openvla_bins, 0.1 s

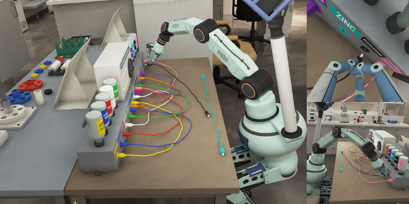R -24 -258 1995, -47 75 47, -11 -57 81, 6, tips 0 -7 145, -11 -6 127, -7 12 149. Base. Camera 767, -9 -88 -47

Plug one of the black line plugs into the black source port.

126 128 128 127 128 127 0 128 128 128 128 128 128 128 128 128 128 128 128
